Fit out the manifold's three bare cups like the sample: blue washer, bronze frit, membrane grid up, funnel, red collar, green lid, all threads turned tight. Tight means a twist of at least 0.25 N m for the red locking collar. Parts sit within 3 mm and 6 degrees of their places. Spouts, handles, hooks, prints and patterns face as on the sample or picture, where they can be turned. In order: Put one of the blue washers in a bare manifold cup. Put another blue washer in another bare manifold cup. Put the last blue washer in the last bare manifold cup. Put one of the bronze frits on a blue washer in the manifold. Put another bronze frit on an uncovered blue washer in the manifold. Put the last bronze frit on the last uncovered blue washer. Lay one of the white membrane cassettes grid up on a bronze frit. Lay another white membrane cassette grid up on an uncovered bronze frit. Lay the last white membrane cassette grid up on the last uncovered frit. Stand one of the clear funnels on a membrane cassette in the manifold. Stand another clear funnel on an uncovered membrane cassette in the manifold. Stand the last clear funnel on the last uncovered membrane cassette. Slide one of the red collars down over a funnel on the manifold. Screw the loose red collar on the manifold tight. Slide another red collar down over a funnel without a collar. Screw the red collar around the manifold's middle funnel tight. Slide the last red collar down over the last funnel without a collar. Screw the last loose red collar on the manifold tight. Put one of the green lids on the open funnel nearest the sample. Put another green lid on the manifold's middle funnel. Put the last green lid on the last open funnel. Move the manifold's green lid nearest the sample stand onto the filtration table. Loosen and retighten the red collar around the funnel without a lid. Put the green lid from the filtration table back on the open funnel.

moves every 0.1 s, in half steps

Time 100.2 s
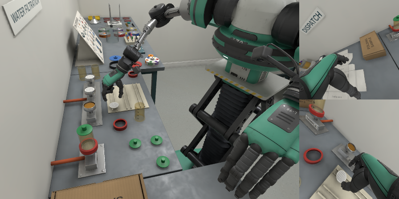C537 R464630429499600499410498456035t515512625i515581626m506543574r490540566l479539559e518558517 L551576306501600500582500558096t515512623i521394624m504394625r487393622l472396602e656532307

Re532552500
Re538560496
R502498500500498500500e544564491
Re543564487
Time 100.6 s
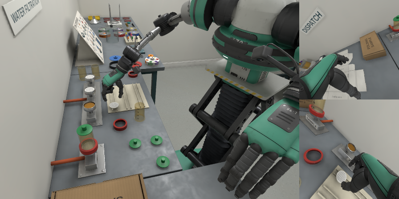C537 R464630429499600499410499456035t515512625i515581626m506543574r490540566l479539559e525570516 L551576306501600500582500558096t515512623i521394624m504394625r487393622l472396602e656532307

R500500500
hold
hold
hold
hold
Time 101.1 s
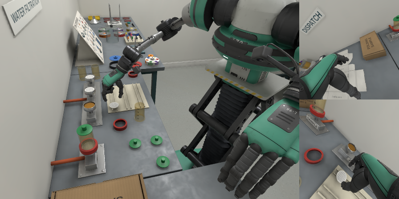C537 R464630429499600499411499455035t515512625i515581626m506543574r490540566l479539559e528574515 L551576306501600500582500558096t515512623i521394624m504394625r487393622l472396602e656532307

R500514502
R502532502
R502542504500502502500
R502540502
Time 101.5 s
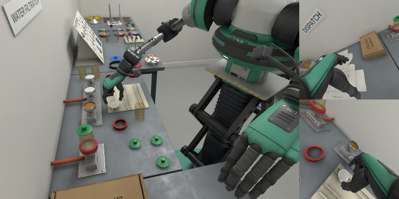C537 R464635430498600499410498455035t515512625i515581626m506543574r490540566l479539559e530577514 L551576306501600500582500558096t515512623i521394624m504394625r487393622l472396602e656532307

R500532502
R500522500
R500514500
R500510500
